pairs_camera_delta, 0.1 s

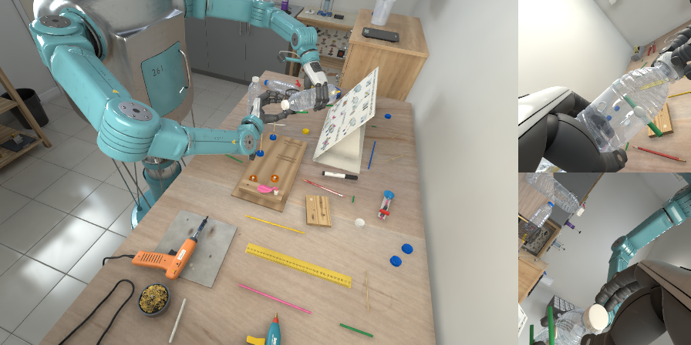R 76 -211 811, 89 -28 35, -42 -81 41, 41, tips 15 18 124, 24 74 125, 7 75 125. L 184 -224 871, 4 84 54, -42 -47 77, 19, tips 21 -30 122, 21 -65 124, 4 -63 124. Base. Camera 1471, 7 -69 -72

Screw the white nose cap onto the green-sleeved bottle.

R: rotation rx=-24.2 ry=+7.6 rz=-9.5 grip=+1 thumb thumb_x=+0 thumb_y=+0 thumb_z=+0 index index_x=+0 index_y=+0 index_z=+0 middle middle_x=+0 middle_y=+0 middle_z=+0 | L: position x=+0 y=+0 z=+0 grip=-15 thumb thumb_x=+3 thumb_y=-20 thumb_z=-6 index index_x=-1 index_y=+16 index_z=-5 middle middle_x=+0 middle_y=+2 middle_z=+0
